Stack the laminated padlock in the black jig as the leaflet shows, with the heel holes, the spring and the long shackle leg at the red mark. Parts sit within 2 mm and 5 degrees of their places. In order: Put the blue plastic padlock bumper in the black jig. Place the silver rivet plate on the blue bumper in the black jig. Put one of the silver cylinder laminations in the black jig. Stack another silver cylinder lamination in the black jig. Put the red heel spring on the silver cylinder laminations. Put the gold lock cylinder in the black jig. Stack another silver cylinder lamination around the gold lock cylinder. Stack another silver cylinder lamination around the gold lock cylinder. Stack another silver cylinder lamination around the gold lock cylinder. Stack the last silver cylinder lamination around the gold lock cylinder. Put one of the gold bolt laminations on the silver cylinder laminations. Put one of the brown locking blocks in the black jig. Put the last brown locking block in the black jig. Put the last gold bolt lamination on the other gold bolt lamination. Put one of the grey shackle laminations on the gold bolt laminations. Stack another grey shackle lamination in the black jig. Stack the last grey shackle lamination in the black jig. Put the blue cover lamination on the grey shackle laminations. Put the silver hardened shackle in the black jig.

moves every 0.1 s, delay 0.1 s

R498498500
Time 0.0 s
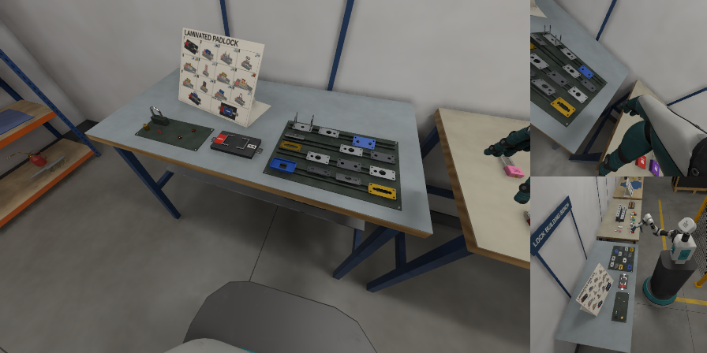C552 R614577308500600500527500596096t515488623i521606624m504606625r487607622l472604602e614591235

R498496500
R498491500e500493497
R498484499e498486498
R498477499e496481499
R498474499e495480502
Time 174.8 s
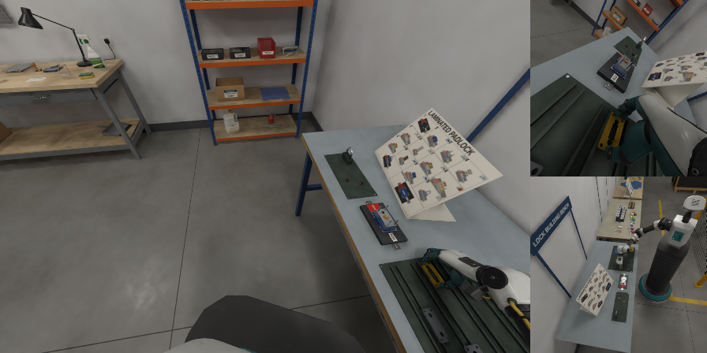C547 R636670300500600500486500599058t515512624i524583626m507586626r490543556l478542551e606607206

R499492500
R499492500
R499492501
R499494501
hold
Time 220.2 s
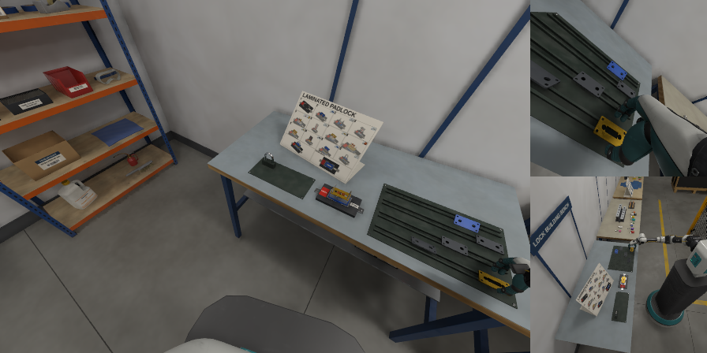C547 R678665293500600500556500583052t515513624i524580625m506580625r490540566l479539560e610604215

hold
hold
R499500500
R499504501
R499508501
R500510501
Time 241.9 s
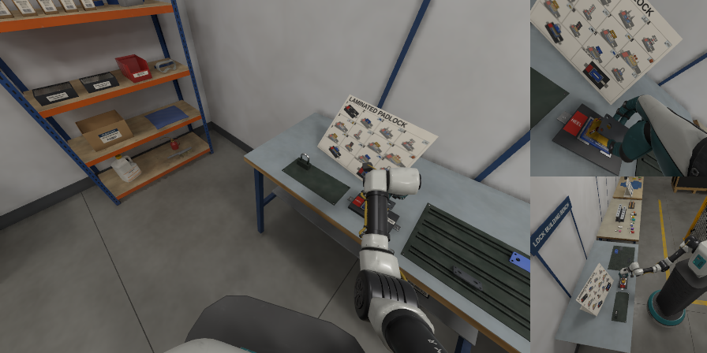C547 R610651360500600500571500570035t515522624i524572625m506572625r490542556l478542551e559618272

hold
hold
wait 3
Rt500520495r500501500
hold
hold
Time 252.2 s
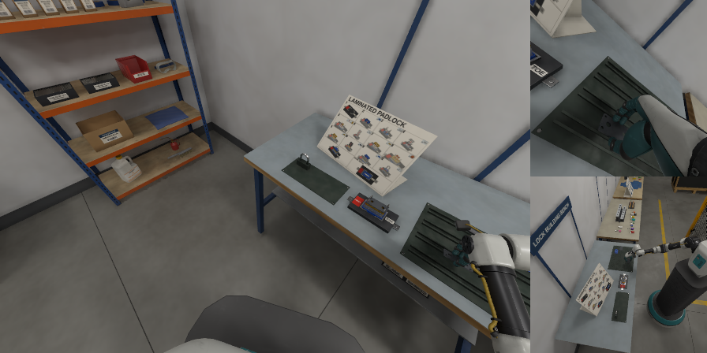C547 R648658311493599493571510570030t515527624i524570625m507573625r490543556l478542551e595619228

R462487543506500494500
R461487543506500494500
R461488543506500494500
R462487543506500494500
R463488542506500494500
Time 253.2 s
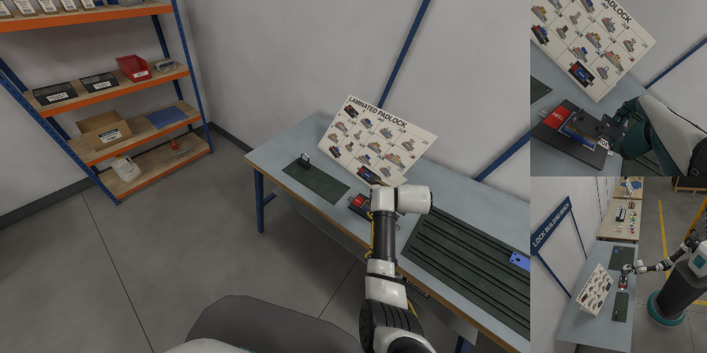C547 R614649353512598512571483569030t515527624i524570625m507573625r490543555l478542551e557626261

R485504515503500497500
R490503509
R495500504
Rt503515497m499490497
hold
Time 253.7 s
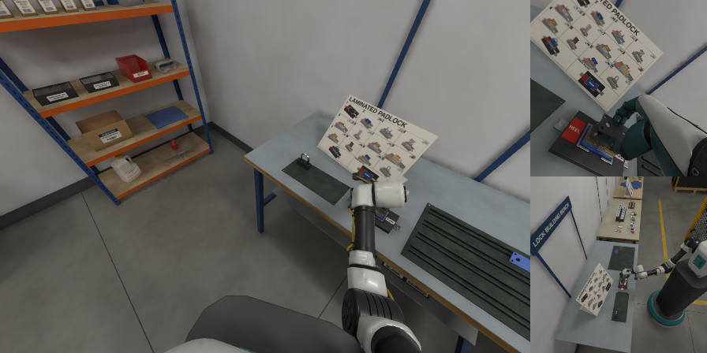C547 R609651360516598515570478568030t515527624i524570625m507573625r490543555l478542551e553625264

hold
hold
hold
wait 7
R499499498
R499501498500499500500
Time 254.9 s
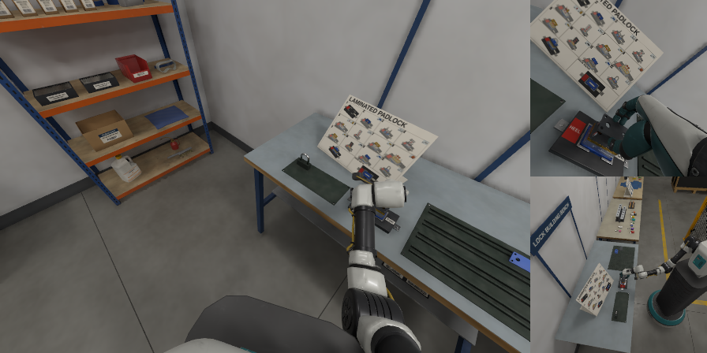C547 R609651360515598515570478568030t515526625i523569625m506572625r490543555l478542551e553625264

R498503498
R498503499
R498504499
R499503500
R499504499
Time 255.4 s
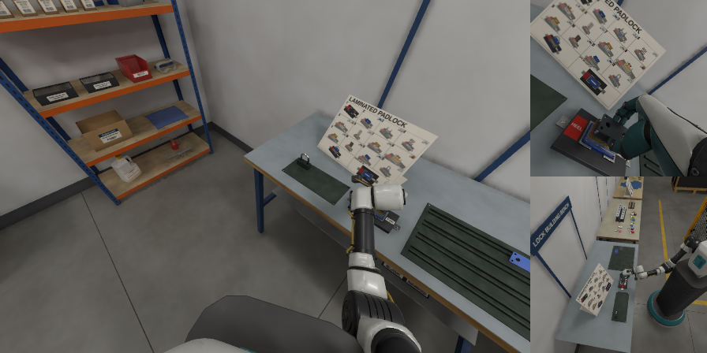C547 R609654359515598515569479569030t515526625i523569625m506572625r490543555l478542551e553625263

R499504499
R499504499
R499503500
R499503500
R499504499
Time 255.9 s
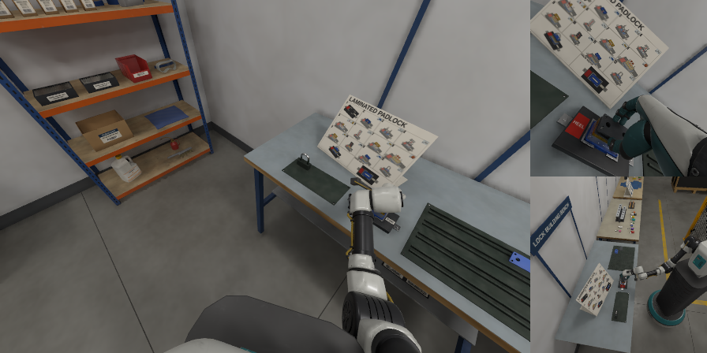C547 R609657359515598515569479569030t515526625i523569625m506572625r490543555l478542551e553626262

R499503499500501500500
R499501499
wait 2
Rt501510498i500495499m500495498
R499497499t500502500i500499500m500499500
R499496499t500498500i500502500m500502500
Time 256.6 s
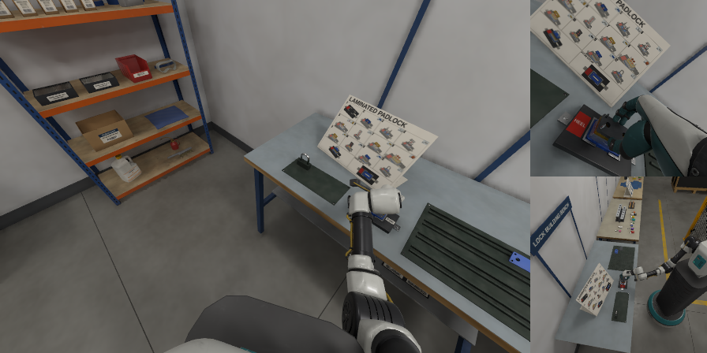C547 R609658359515598515570479568031t515525625i524569625m506572625r490543555l478542551e553626262

R499496500t500496500i500504500m500504500
R499496500t500490500i500508500m500508500r500499501l500499501
R499495499t500489500i500509500m500507500r500499502
R501490496m500504500r500498506l500499504
R505485493499500500500t500497500m500501500r500499504
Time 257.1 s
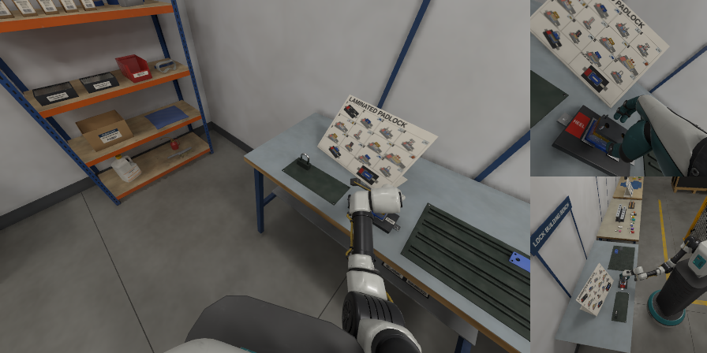C547 R609656359515598515570479568050t515514625i524579625m506580625r490542557l478541552e553626262

R511481488r500499507l501499506
R517480483499501501500l501499504
R523485476499501502500r500499503l501499504
R528490471498501502500r500500502
R533495466498501502500r500500501
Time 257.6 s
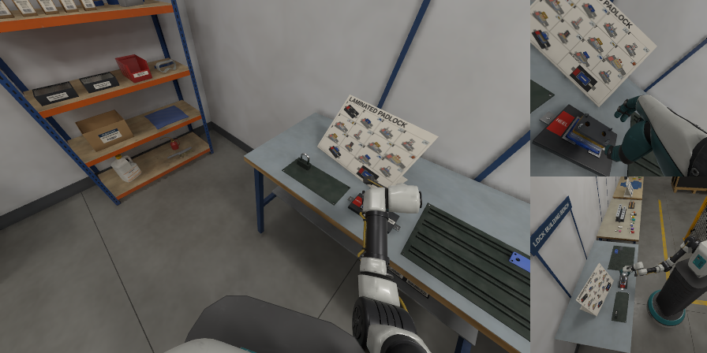C547 R618649351514598513571481568053t515513625i524580625m506581625r490540565l479539559e562627257

R537498463498502502500t500500499
R539500461498502503500
R540500460498502503500
R540500460498502502500
R540500460497502502500
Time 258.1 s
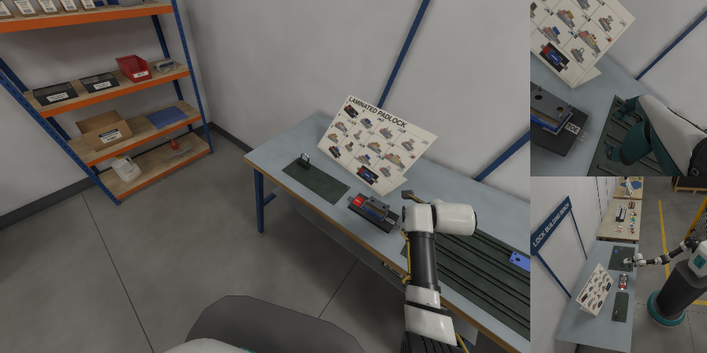C547 R637649331509599510574487566052t515513624i524580625m506581625r490540566l479539560e582626239

R540500460497502503500
R540500460498502503500
R540500460498501502500
R540500460498501502500
R540500461498502502500
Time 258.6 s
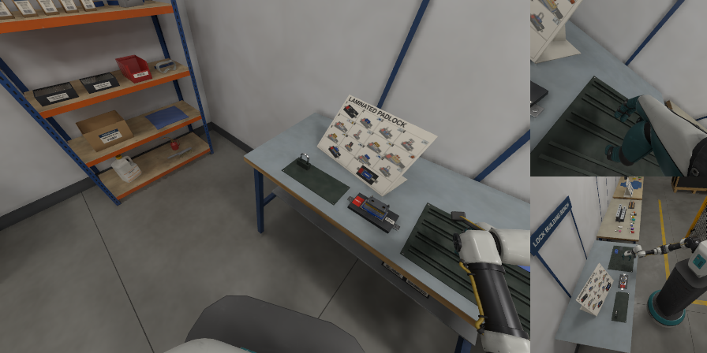C547 R656650313505600505576492565053t515513624i524580625m506581625r490540566l479539560e598617223

R539500461498502502500
R535499465498502502500
R531499469498502502500
R525499476498501501500
R520499480498501501500
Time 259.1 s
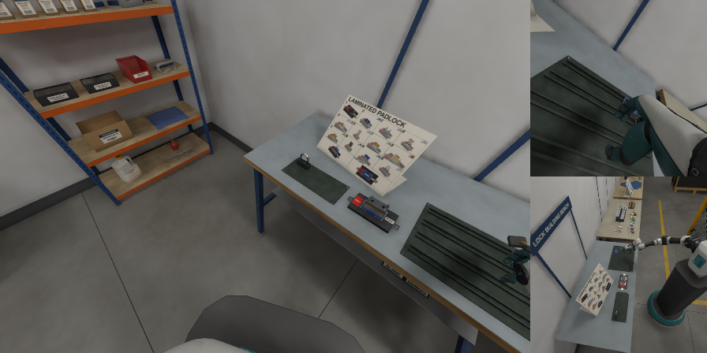C547 R677651293501600502578498562053t515513624i524580625m506581625r490540566l479539560e613598209

R513499486
R508499491
R503499496
hold
hold
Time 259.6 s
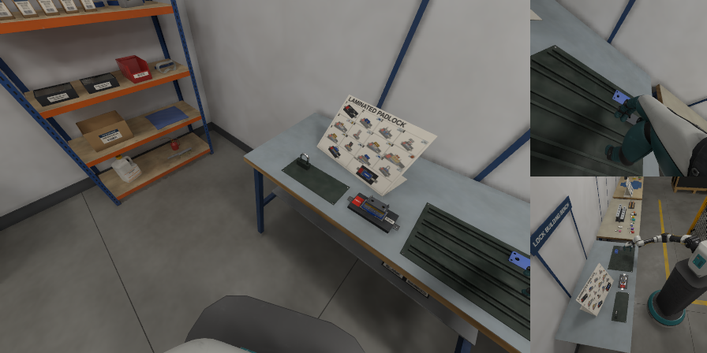C547 R682652287500600500579500562053t515513624i524580625m506581625r490540566l479539560e614595207

hold
R499498500
B500498501
B498494502
B497488504
B495481507
B494475509
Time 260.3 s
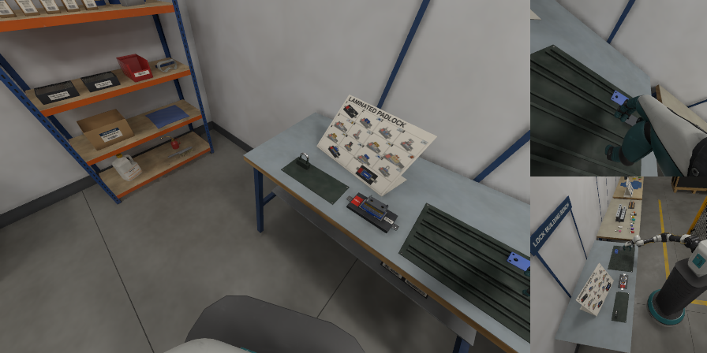C547 R684651287501600500579499562053t515513624i524580625m506581625r490540566l479539560e616596207

B492470510
B492466511
B491463512
B491462512
B491462513
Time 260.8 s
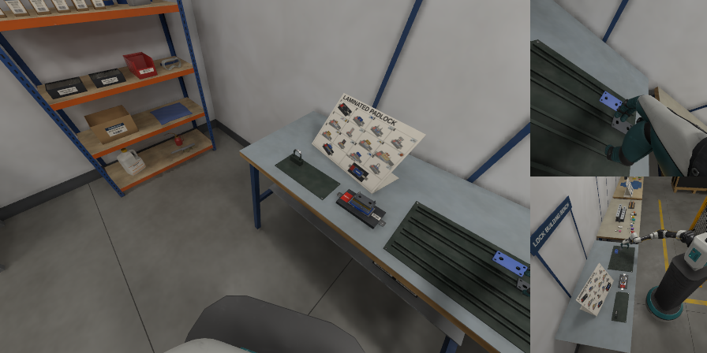C547 R683652287500600500579500562053t515513624i524580625m506581625r490540566l479539560e614596207

B491463512
B491464512
B492468511
B493472509
B495478507
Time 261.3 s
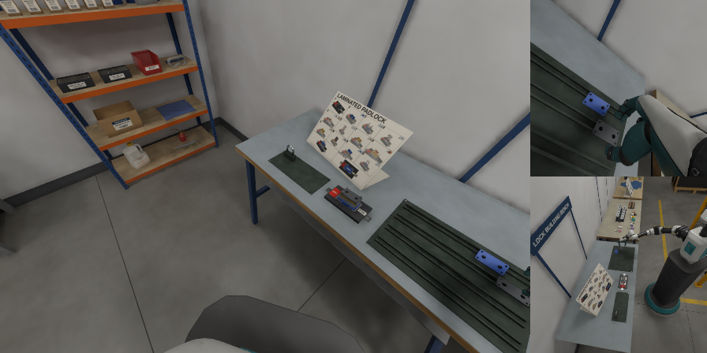C547 R682652288500600500579500562053t515513624i524580625m506581625r490540566l479539560e613595208

B496484505
B498491503
hold
hold
R498498500
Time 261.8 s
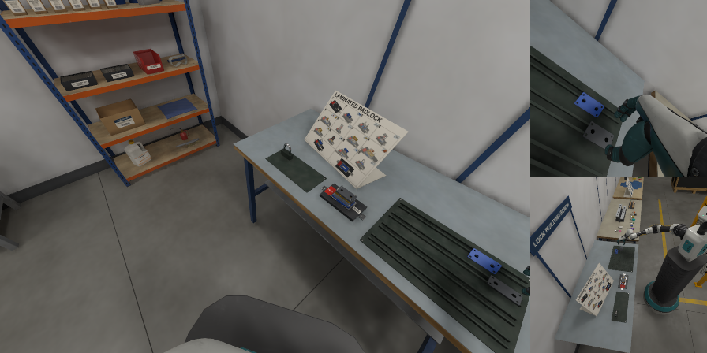C547 R682651288500600500579500562053t515513624i524580625m506581625r490540566l479539560e614595207

hold
hold
hold
hold
hold
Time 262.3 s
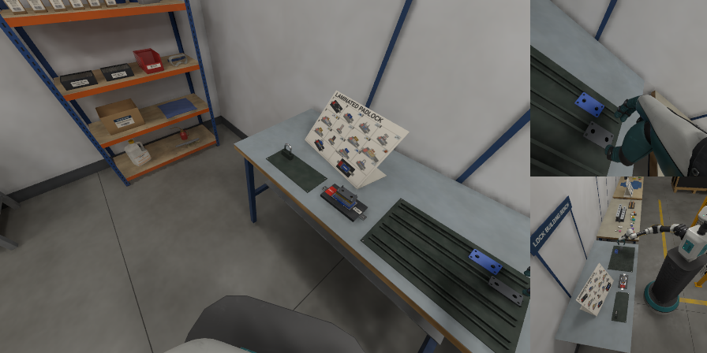C547 R683652287500600500579500562053t515513624i524580625m506581625r490540566l479539560e614595207

R498499500
R498502501
R498510501
R498517501
R498523500
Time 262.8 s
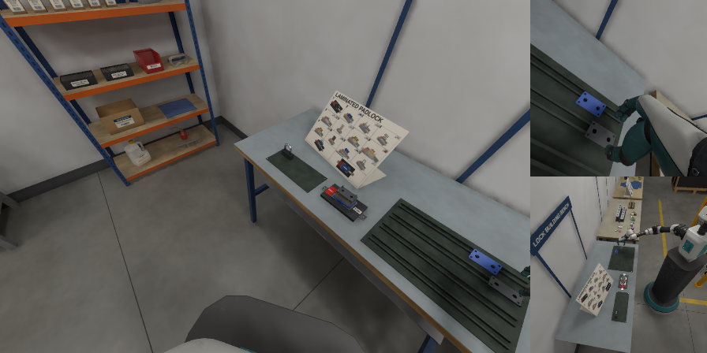C547 R682656288500600500579500562053t515513624i524580625m506581625r490540566l479539560e612599209

R498523501
R497518501
R497511501500499500500
R498504501
hold
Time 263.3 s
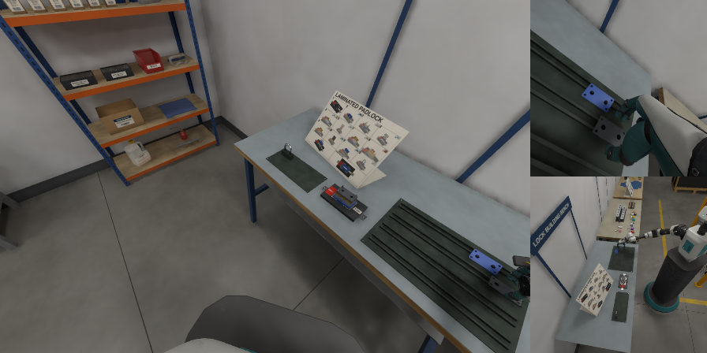C547 R682665288500600500578500562053t515513624i524580625m506581625r490540566l479539560e609605213

hold
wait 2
R499501500
R500504500
R500508501500501500500
R500510501
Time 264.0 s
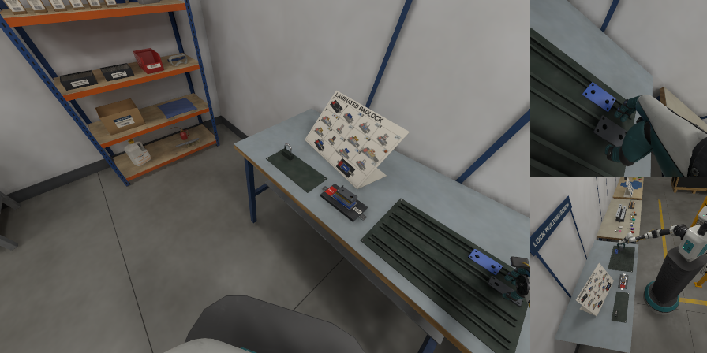C547 R682667288500600500578500562053t515513624i524580625m506581625r490540566l479539560e608607215

R499509500
R499505500
R499502500
R498500500
hold
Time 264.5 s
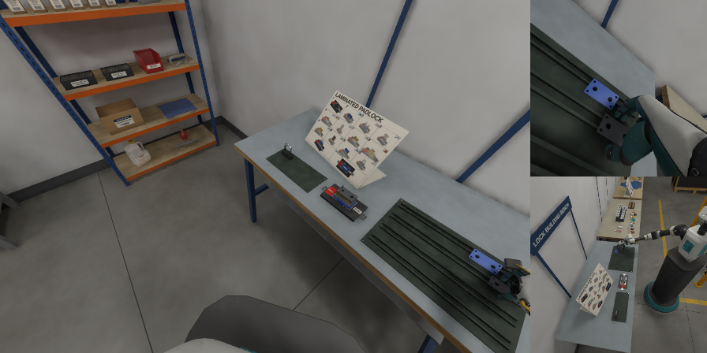C547 R682670289500600500579500562053t515513624i524580625m506581625r490540566l479539560e606608217

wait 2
Rt500512500i500488500m500488500
hold
Rt500503501i500496500m500496500
Rt501505499i500499499m500499499r500500499l500500499
Rt501514497i499495499m500495498r500500497l500500498
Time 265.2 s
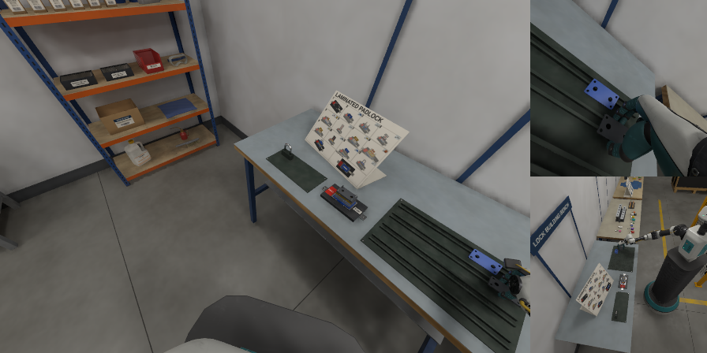C547 R682670289500600500579500562039t515519625i524572626m506573626r490540566l479539560e606608217

Rt502521495i499491498m500491497l501500497
Rr500500497
Rt501520495i499488497m500488496r500500497l501501497
hold
Rm499489497r500500497l500500498
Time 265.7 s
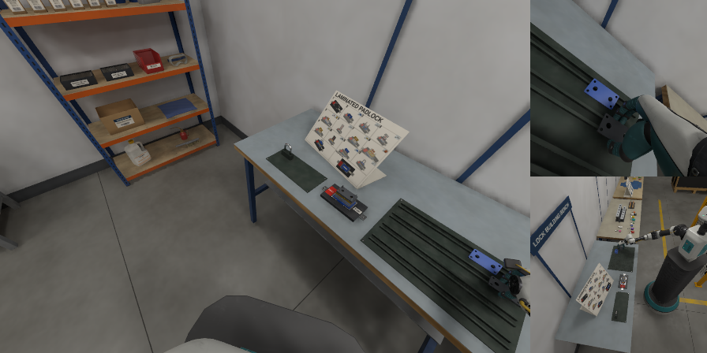C547 R682670288500600500579500562035t515522624i524572625m507572625r490540561l479540555e606608217

R499494500t501521495l500500498
R499487500r500501497l500501498
R499478500
R498470500
R498468500t502521495r500501498l500501499
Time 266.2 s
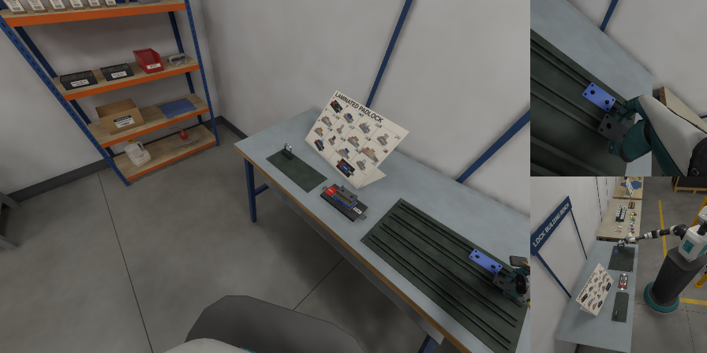C547 R682663289500600500579500562035t515522624i524571625m506572625r490541558l479541553e609605213

R499473499
R499482499
R499491500r499501499l500501499
hold
hold
